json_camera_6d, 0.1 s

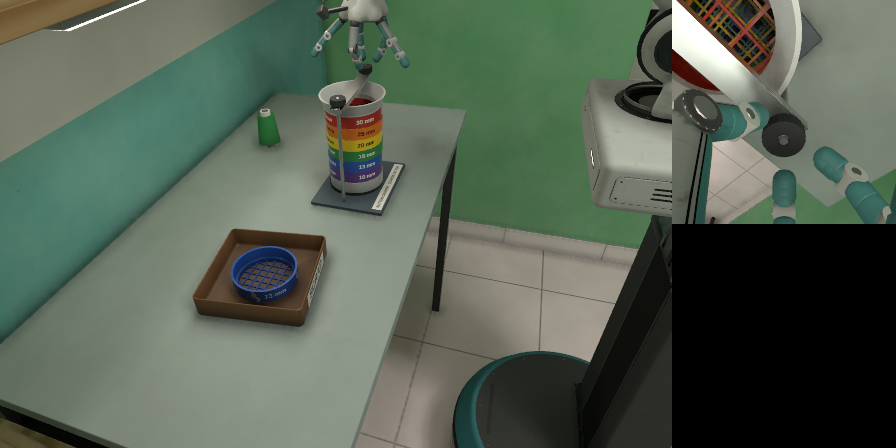R 67 -382 1109, 6 79 61, 46 -57 68, 44, tips 0 -30 147, 112 -37 129, 18 25 147, -17 24 147, -113 -36 129. Camera 671, -6 -79 -61
{"arm": {"position": [0.067, -0.382, 1.109], "rotation": [-0.888, -0.236, 0.395, 0.455, -0.570, 0.684], "gripper": 0.044, "thumb": [0.000, -0.030, 0.147], "index": [0.112, -0.037, 0.129], "middle": [0.018, 0.025, 0.147], "ring": [-0.017, 0.024, 0.147], "little": [-0.113, -0.036, 0.129]}}

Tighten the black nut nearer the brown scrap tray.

{"arm": {"position": [0.064, -0.382, 1.098], "rotation": [-0.902, -0.218, 0.374, 0.428, -0.577, 0.696], "gripper": 0.045, "thumb": [0.000, -0.030, 0.147], "index": [0.112, -0.037, 0.129], "middle": [0.018, 0.025, 0.147], "ring": [-0.017, 0.024, 0.147], "little": [-0.112, -0.036, 0.129]}}
